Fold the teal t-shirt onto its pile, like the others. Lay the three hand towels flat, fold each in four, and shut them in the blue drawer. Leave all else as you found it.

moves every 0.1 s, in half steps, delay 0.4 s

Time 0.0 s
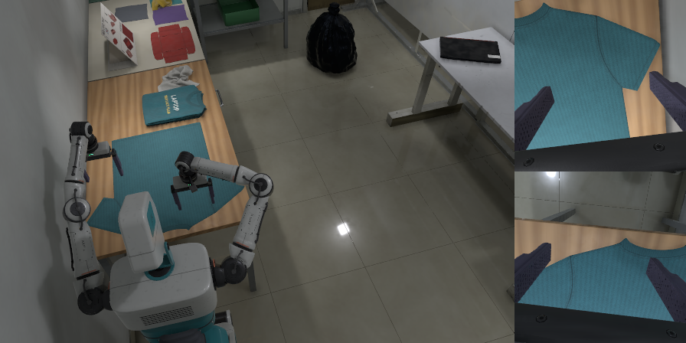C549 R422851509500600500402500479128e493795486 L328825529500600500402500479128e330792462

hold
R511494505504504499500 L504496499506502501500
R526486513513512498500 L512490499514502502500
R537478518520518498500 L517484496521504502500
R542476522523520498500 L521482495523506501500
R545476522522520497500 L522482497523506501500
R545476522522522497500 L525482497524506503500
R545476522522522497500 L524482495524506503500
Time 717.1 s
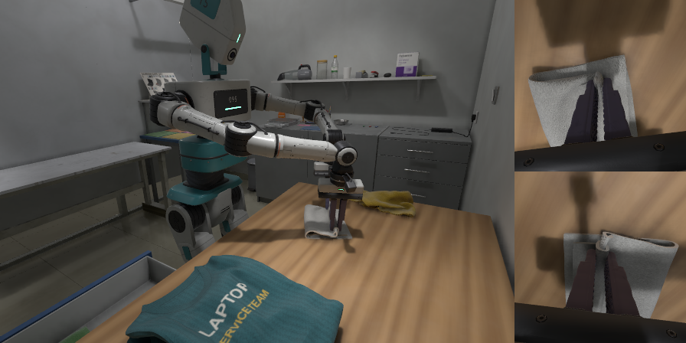C518 R564619458500599514401498513012e491539447 L569619496496599487599502488008e568536578

R504498502500494500505 L498498504
R506496501500498498523 L502498500500498500527
R506496501 L506496499500500500500
R506496499500500500528 L506494499500500500526
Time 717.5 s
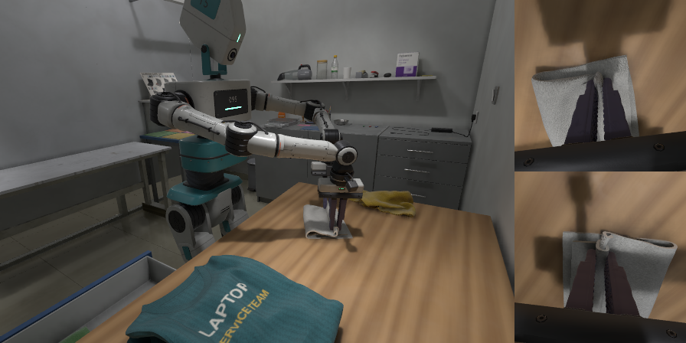C518 R564619459499599514400498507012e491539447 L567619497497599486600502493008e568536579

R506494501498500498500 L506494499500500498500
R504494500498500496518 L504494498500500496514
R502494498500500496500 L502492498500500496500
R502490500500500496500 L502490498498500496500
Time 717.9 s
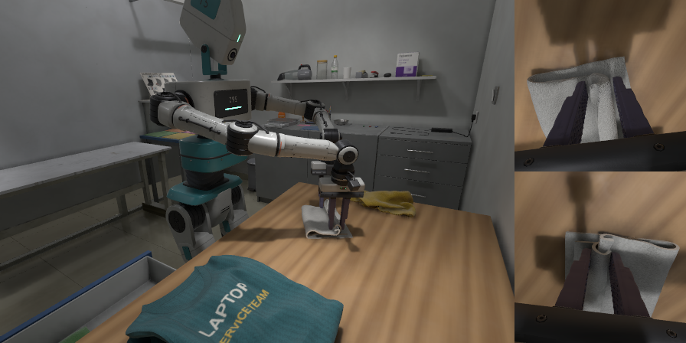C518 R566618459499599514400498505046e492539449 L568618497498599486600502495051e568535580

R502480500500502496500 L502480500498500496500
R500468500500502496500 L500468500500500496500
R496456502500502496500 L496456500501502494500
R492450501498502496500 L494452499
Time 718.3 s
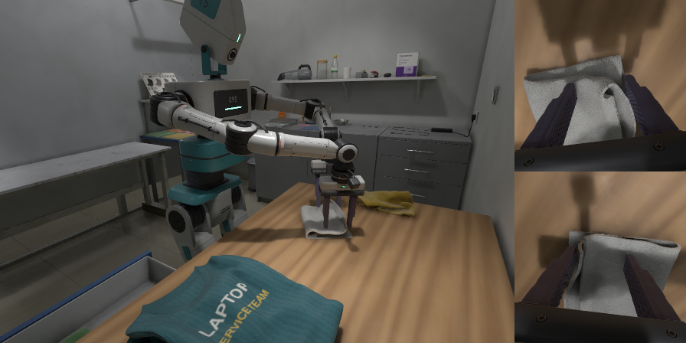C518 R566616459502599514400501505064e491538446 L568616497501599486600499495065e568534580

R490458501498502496500 L494456501500502496500
R490470501501502494500 L492468501500502496500
R486484500501502494500 L488484503499500494500
R480494502501502494496 L482496502499500492496e502486502
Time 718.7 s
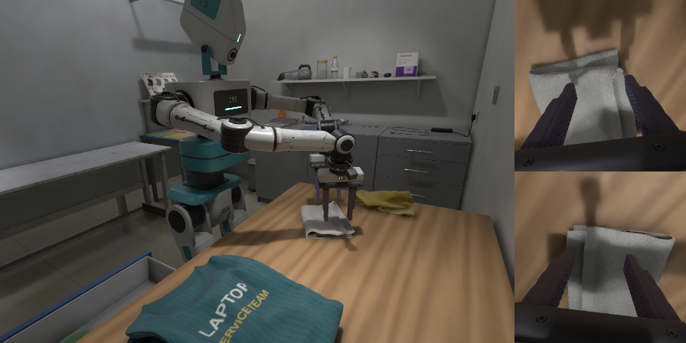C518 R566608459506599513400505506064e487534440 L568608497504599486600495494065e569530581

R471500505499502494500 L475500503499502492500e500490496
R463502504499502492493 L468500502501502494493
R457502505501502492500 L459502505501502494500
R451502506501504494495 L453502506499502492497
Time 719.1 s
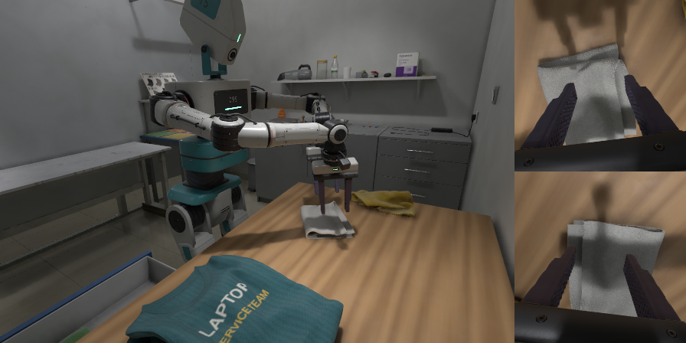C518 R563603459510599513401509508064e484533435 L566603497508599485599491493065e569528581

R445500507501504494500 L449500508499502492500
R447500508499502494500 L449500508501502494500
R467500506500500496500 L467500504500502496500
R488500503
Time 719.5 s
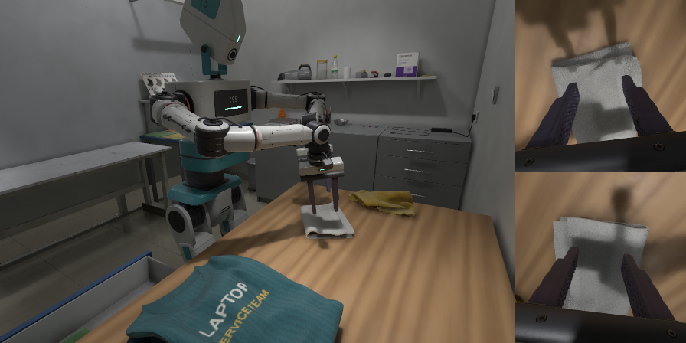C518 R555603460516598512402515510054e474534427 L558603498513598485599485492055e569527580

hold
hold
R498518496 L495518495500498500500
R497536492500498500500 L491536493
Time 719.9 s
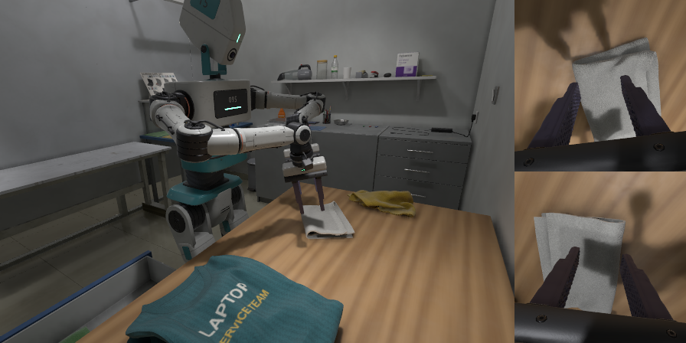C518 R545603461521597511403519511054e465535420 L550603499518597484598481491055e569527578

R497542492 L491540491500498500500
R499536494500498498500 L493536493500496500500
R498532496 L495534495
R498530496498498500500 L498532498500498500500e497510492
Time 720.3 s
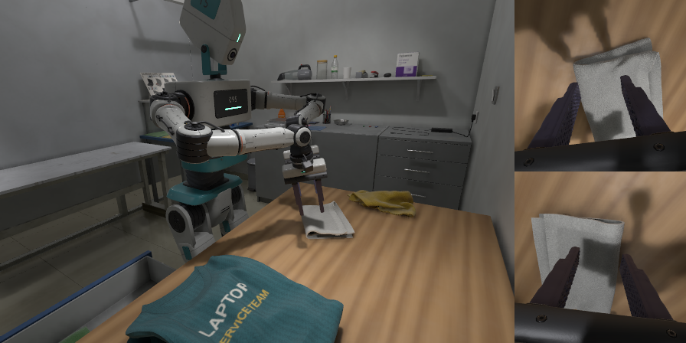C518 R545606461520597512402519511054e464536420 L549606499518597485598481491055e569528577

R498530498 L498528498
R500526500 L500524500
R500522500 L500522500
R500522500 L500522500
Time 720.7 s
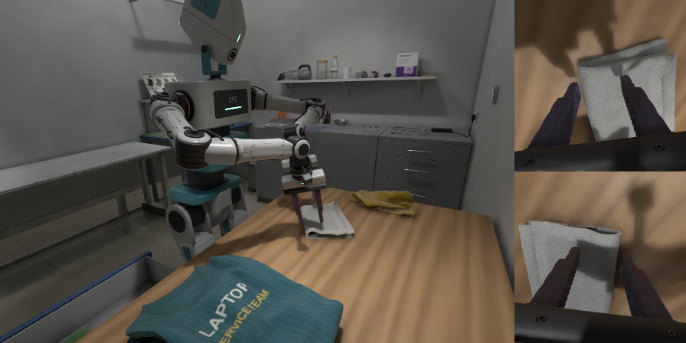C518 R545614459521597512402520510054e463540420 L548614498518597485598481493055e568533574

R500520500e500504502 L500520500
R500516500e500498500 L500516500
R500508500 L500510500
hold
